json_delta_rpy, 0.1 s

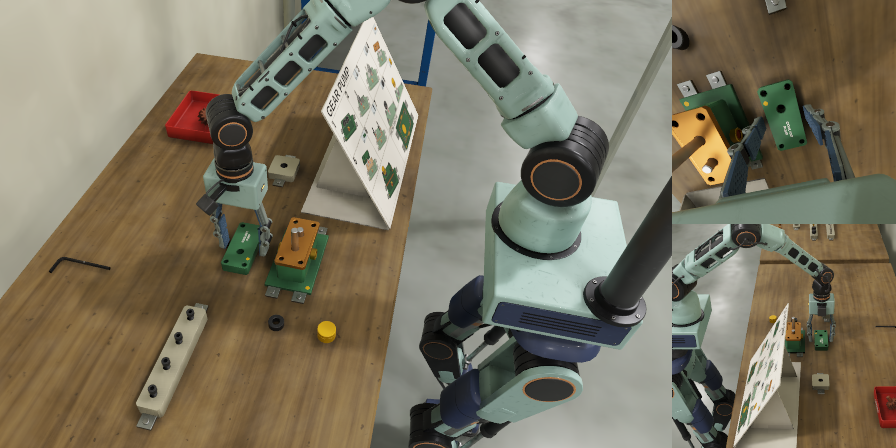R 551 44 29, 1 0 -100, 100 -1 1, 69. Base. Camera 254 703 822, 12 -68 -72, -98 -21 3

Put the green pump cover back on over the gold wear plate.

{"arm": {"grip": 0.21}}
